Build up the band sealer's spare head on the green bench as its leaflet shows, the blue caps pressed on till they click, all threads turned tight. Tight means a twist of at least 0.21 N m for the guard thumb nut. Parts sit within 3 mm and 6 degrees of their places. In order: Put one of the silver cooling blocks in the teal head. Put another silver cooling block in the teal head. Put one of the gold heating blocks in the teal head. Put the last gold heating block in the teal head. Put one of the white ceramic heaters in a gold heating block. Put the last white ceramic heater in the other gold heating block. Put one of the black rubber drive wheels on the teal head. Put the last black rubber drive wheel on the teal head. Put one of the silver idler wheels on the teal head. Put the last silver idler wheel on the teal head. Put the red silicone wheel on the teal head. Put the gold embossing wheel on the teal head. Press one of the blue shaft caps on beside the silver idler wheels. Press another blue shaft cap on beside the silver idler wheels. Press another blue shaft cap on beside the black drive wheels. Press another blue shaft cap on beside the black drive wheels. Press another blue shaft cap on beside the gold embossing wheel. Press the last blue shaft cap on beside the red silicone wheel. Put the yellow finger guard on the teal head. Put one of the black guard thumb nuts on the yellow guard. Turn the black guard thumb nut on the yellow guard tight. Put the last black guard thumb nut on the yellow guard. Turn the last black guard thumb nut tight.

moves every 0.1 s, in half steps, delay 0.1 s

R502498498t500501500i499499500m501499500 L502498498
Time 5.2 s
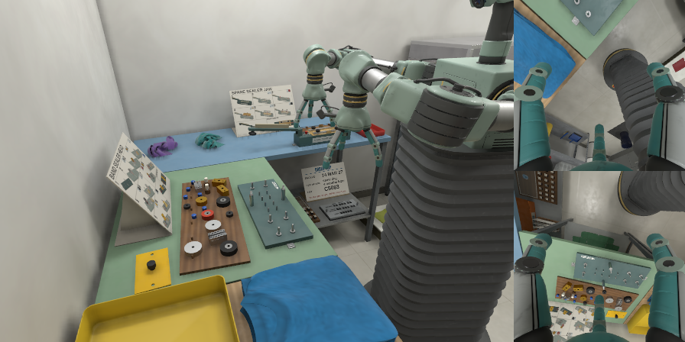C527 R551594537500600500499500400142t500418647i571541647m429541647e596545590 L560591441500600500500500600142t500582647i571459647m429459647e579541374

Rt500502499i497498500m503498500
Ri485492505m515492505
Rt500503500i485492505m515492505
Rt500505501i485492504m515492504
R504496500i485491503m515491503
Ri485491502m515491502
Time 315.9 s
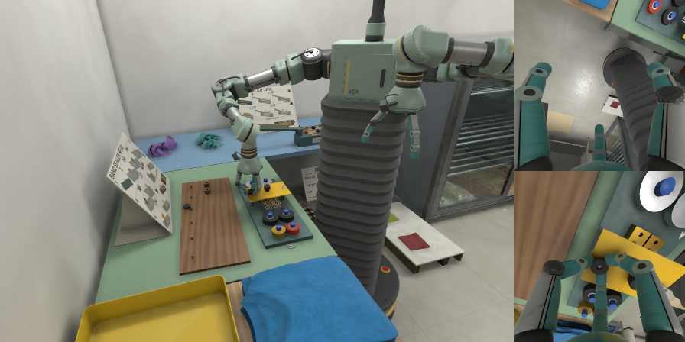C527 R487647493500600499598500518020t500482646i517508646m487511646e464566557 L590578436500600500409500540142t500582647i571459647m429459647e659529427

hold
hold
R502496500500500500500t500516492i482493491m514482489
R502496500500498500500t500508497i491498496m506493496
R502496500500496500500t500499500i501500500m499500500
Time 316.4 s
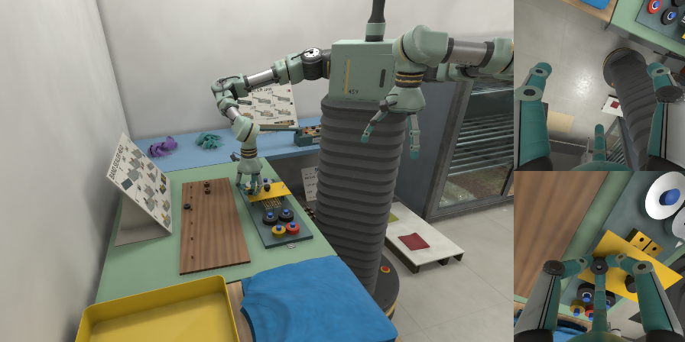C527 R487647494500600499596500528020t500482646i516509646m486510646e464565557 L590578436500600500409500540142t500582647i571459647m429459647e659529427

R502496502500492500500t500498500i501501500m498501500
R502498502500478500500t500497500i502501500m497500500
R502498502500460502500t500496500i502502500m496501500
R502496502498444502500t500496500i504503500m494501500
R502496502500436500500i505503500
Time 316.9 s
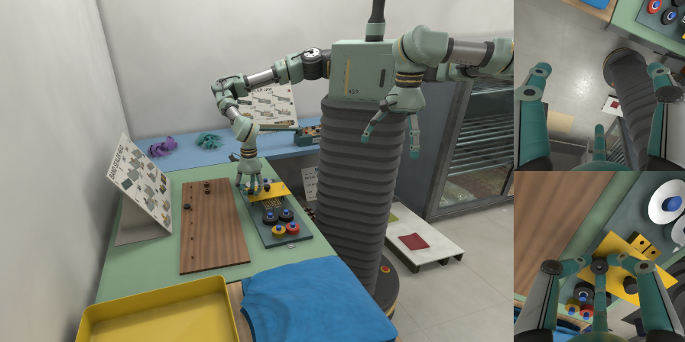C527 R487647494500600500592500538027t500478647i519511646m483512646e464565556 L590578436500600500409500540142t500582647i571459647m429459647e659529427

R502496504500450500500t500498500
Ri502501500
Ri500499500
hold
hold
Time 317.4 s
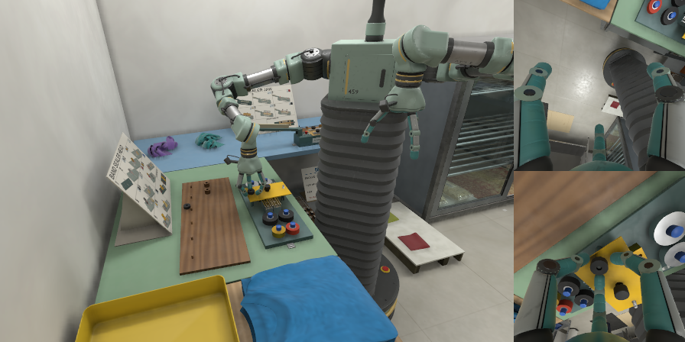C527 R487647494500600500577500563035t500475647i523514646m478513646e464564556 L590578436500600500409500540142t500582647i571459647m429459647e659529427

hold
R502498500500502500500t500505500i496498500m504498500
R502498500500504500500
R502498500500506500500t500505500m504498500
R502496502500508500500t500505500i496498500m504497500
R502496502500516500500t500505500i496498500m504497500
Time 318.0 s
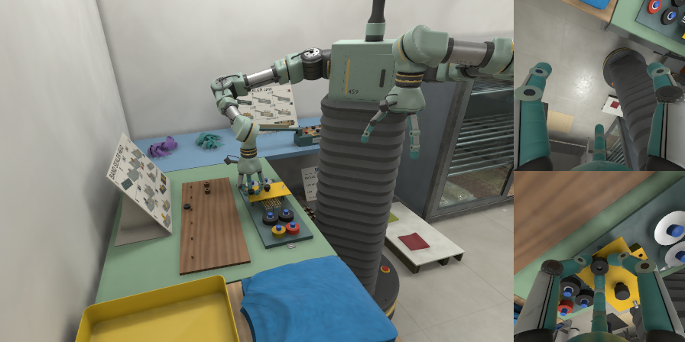C527 R487647494500600499578500562026t500479647i519511646m482511646e464564556 L590578436500600500409500540142t500582647i571459647m429459647e659529427

R502496502500526500500t500500499
R504498502500538500500t500505498i496498498m504497498
R504498502500546500500t500513494i486492492m514491492
R502498502500550500500t500521490i477488486m523486485
R502496502500552500500t500522488i474488483m525484482
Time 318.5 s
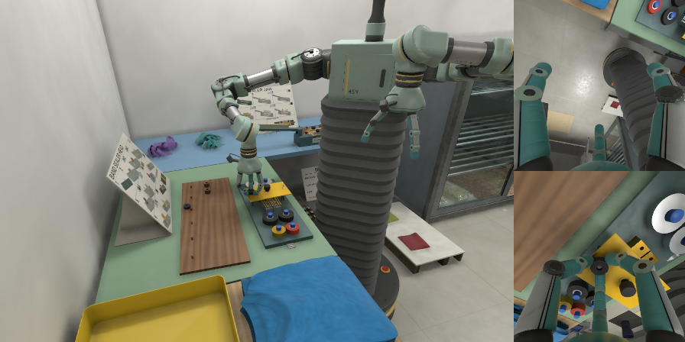C527 R487647494500600499590500544021t500482646i518508646m485511646e464565557 L590578436500600500409500540142t500582647i571459647m429459647e659529427

R502496502500554500500i473490484m523482483
R504496502500554500500t500520489i472492484m521481484
R504496504500554500500i471494484m520479484e502504496
R504496504500552500500i470496484m518477484
R504496504500544500500
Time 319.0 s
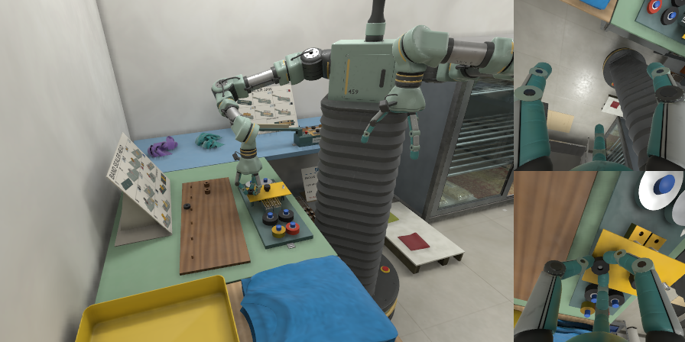C527 R486648493500600499599500514020t500483646i520504645m489514645e464566557 L590578436500600500409500540142t500582647i571459647m429459647e659529427

R502496502500500500500i469497484m515474485
Ri468498484m514473485
Rt501520489m513472484
Rt501520489i468499483m514472484
hold
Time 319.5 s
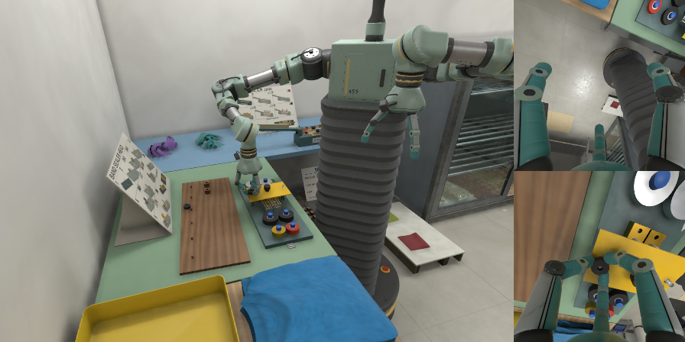C527 R487648493500600499600500507020t500483646i519505645m489514645e464566557 L590578436500600500409500540142t500582647i571459647m429459647e659529427

Rt501519490i469497484
Rt500510496i487496494m509487494
R502494500t500500499i502497500m501501500
R502486500t500499500i503498500m500502500
R502476502t500497500i503500500m498502500
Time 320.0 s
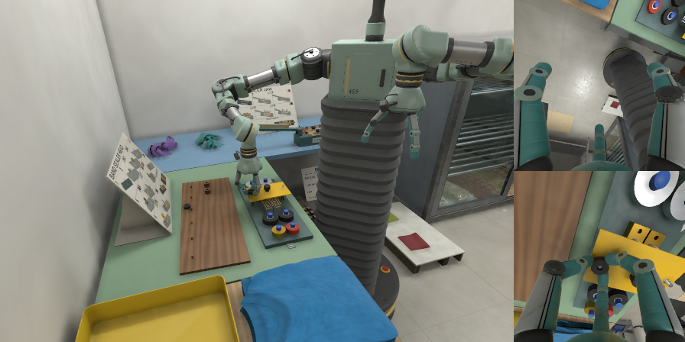C527 R487647493500600499600500507023t500481646i520507646m488515646e464566557 L590578436500600500409500540142t500582647i571459647m429459647e659529427

R488468503t500497500i503501500m497501500
R466464504500498500500t500491500i507505500m490502500
R430472504500484500500t500489500i507508500m487502500
R394482504500462500500i505507500m488501500
R366494504500438500500m493500500
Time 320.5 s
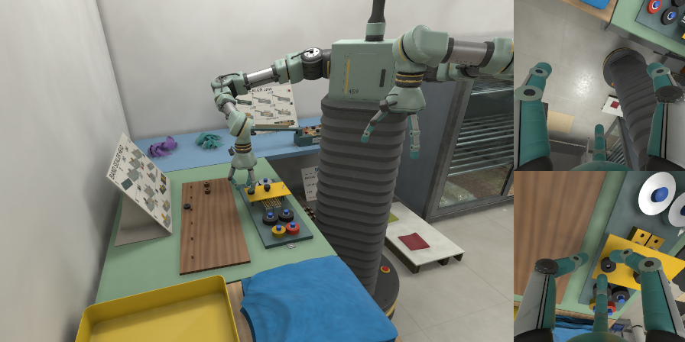C527 R480642494500600499599500511041t500471646i527512646m478517646e463563559 L590578436500600500409500540142t500582647i571459647m429459647e659529427

R348504505500418500500m496499500
R344514505500408500500i500501500
R344520507500402502500
R350524506498402502500e502504458
R358528506498402502500e505512444
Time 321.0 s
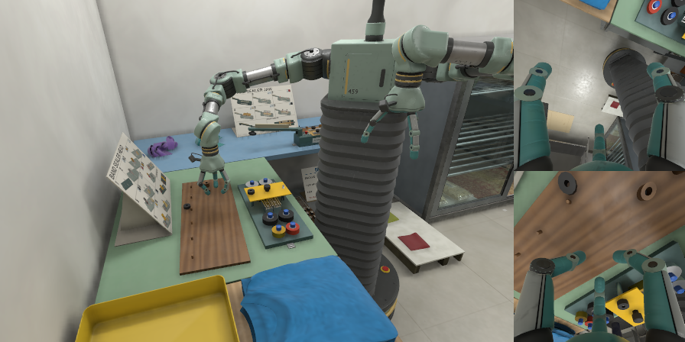C527 R450645494501600500578499562047t500468646i528515646m472516646e463560560 L590578436500600500409500540142t500582647i571459647m429459647e659529427

R368532505498404502500e508520427
R386538504500404504500
R406540503498406504500
R436536504498426504500
R462530504500448502500
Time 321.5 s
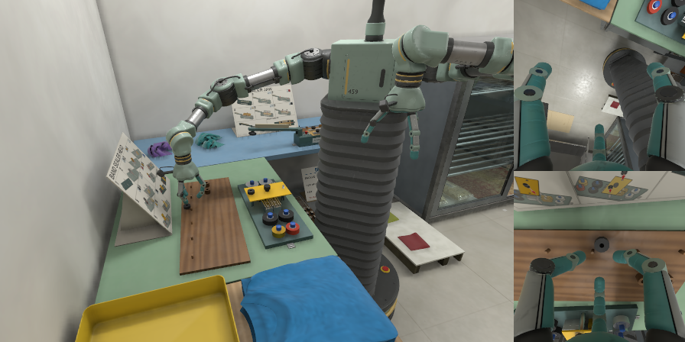C527 R427652495501600500531500595047t500468646i528515646m472516646e464564548 L590578436500600500409500540142t500582647i571459647m429459647e659529427

R484522505500472502500
R496514502
R502508502
R504506502
hold
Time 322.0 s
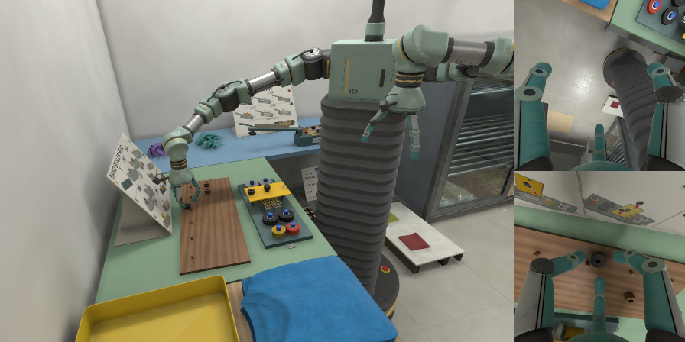C527 R422657495500600500508500600047t500468646i528515646m472516646e467568542 L590578436500600500409500540142t500582647i571459647m429459647e659529427

hold
hold
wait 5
R508504502t500505500i496498500m503498500
R510514501500498500500
R510520501
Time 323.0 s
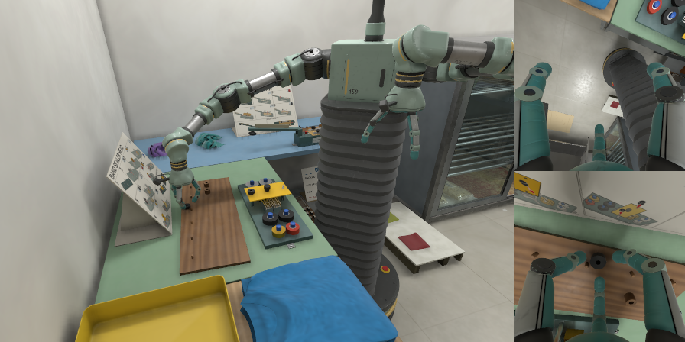C527 R422658495500600500508500600047t500469646i527515646m473516646e467569541 L590578436500600500409500540142t500582647i571459647m429459647e659529427

R506518502t500504500i496498500m503498500
R504512502t500504500i496498500m503498500
Rt500504500
Rt500504500i496498500m503498500
Rt500504500i496498500m503498500
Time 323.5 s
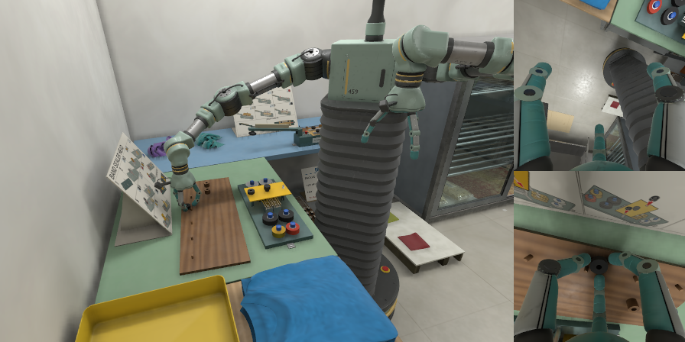C527 R423662495500600500507500600034t500476646i521512646m477513646e468571540 L590578436500600500409500540142t500582647i571459647m429459647e659529427

Rt500504500m503498500
Rt500504500i496498500m503498500
Rt500504500i496498500m503498500
Rt500499500i501500500m503498500
Rt500499500i501500500m501500501
Rt500504498i494496497m504498498
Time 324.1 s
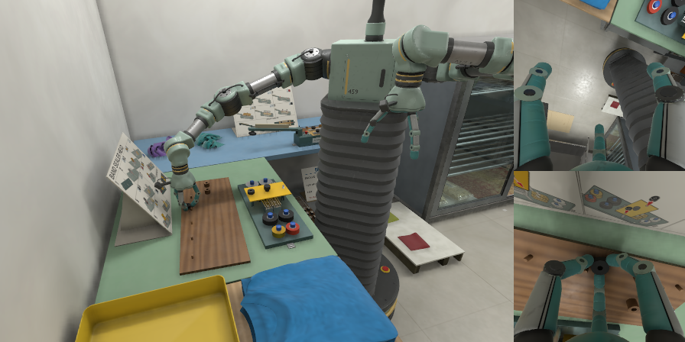C527 R423662495500600500507500600024t500481647i517511647m481511646e468571540 L590578436500600500409500540142t500582647i571459647m429459647e659529427

Rt500509496i489493495m509495495
Rt500507497i491495496m507496496
Rt500507497i491495496m507496497
Ri490494496m507496497
R506492502
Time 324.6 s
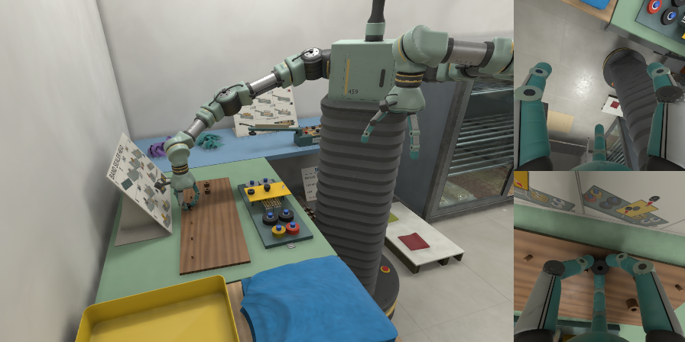C527 R422662495500600500507500600022t500482646i517510646m483510646e468571540 L590578436500600500409500540142t500582647i571459647m429459647e659529427

R506480502
R510466501t500507497
R530454504500494500500
R556448505500486500500
R585446509500468500500
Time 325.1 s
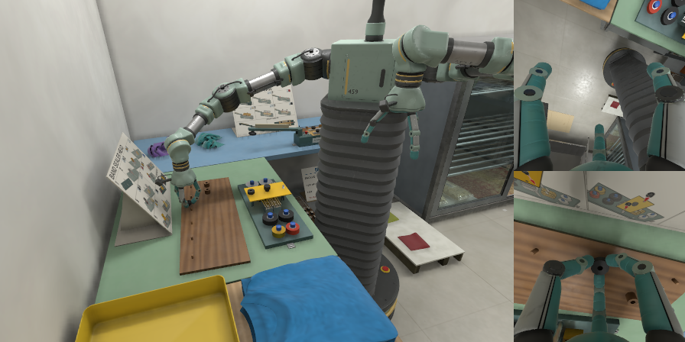C527 R425658495500600500506500600022t500482646i517510647m482510646e467568543 L590578436500600500409500540142t500582647i571459647m429459647e659529427

R603450510500446500500
R615456512500420500500t500508497i489494494m508496496
R619462511500398500500t500509497i488493494m510495496
R621464511500384498500t500510496i487492493m511495495
R621466511502376498500i486492493m512494495
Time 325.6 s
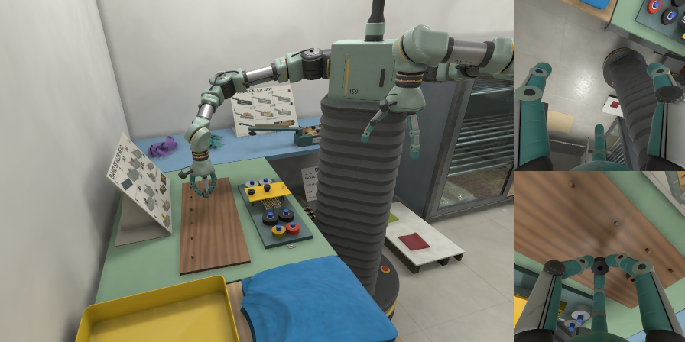C527 R444649497499600500460500592022t500483646i516510646m482510646e463559557 L590578436500600500409500540142t500582647i571459647m429459647e659529427

R621468511502372498500t500510495
R621468511502370498500
R621470513500370498500i486491492
R621470511500370498500
R621472511500370500500
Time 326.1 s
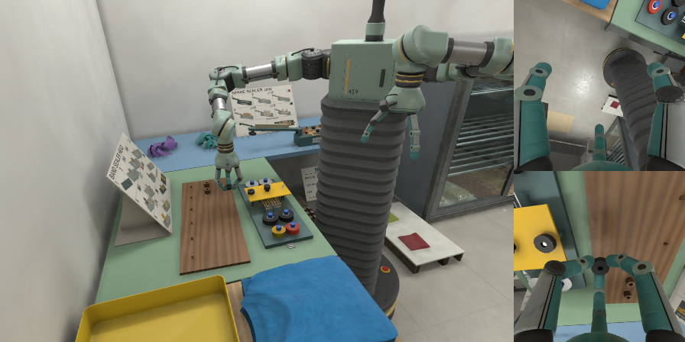C527 R468643499500600500404500527021t500483646i516510646m483510646e462555562 L590578436500600500409500540142t500582647i571459647m429459647e659529427

R621472511500370500500e499484474
R621472511502370500500
R621472511502370498500
R621474511502370498500
R621478511500370498500
